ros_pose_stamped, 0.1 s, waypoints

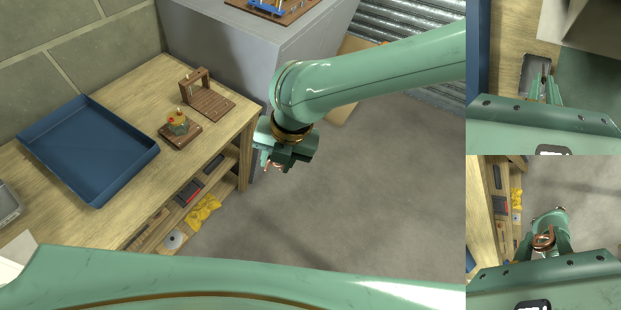R 355 -70 174, 0 1 -100, -24 -97 -1, 40. L 226 681 135, -20 -28 -94, -82 58 1, 11. Base. Camera 122 6 576, 52 5 -85, 9 -100 0
right_pose: {position: {x: 0.3550, y: -0.0696, z: 0.1743}, orientation: {x: -0.993, y: 0.120, z: -0.001, w: 0.003}}
right_gripper: {position: 0.0403}
left_pose: {position: {x: 0.2256, y: 0.6813, z: 0.1346}, orientation: {x: 0.454, y: -0.874, z: 0.077, w: 0.155}}
left_gripper: {position: 0.0110}
base: {forward: 0.0000, left: 0.0000, turn_left: 0.000}

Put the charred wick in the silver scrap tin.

right_pose: {position: {x: 0.3550, y: -0.0708, z: 0.1746}, orientation: {x: -0.992, y: 0.124, z: 0.001, w: 0.003}}
right_gripper: {position: 0.0302}
left_pose: {position: {x: 0.2259, y: 0.6801, z: 0.1356}, orientation: {x: 0.457, y: -0.872, z: 0.079, w: 0.155}}
left_gripper: {position: 0.0003}
base: {forward: 0.0000, left: -0.0001, turn_left: 0.000}
